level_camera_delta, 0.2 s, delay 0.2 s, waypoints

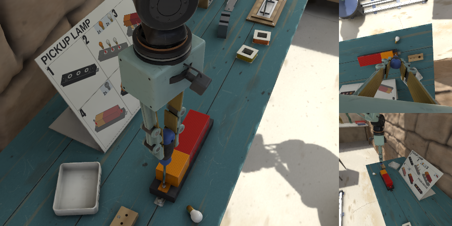R -10 592 453, 0 100 0, -69 0 -73, 30. Camera 801, 0 75 67, 100 0 0

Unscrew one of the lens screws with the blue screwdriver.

R500500499500575500470
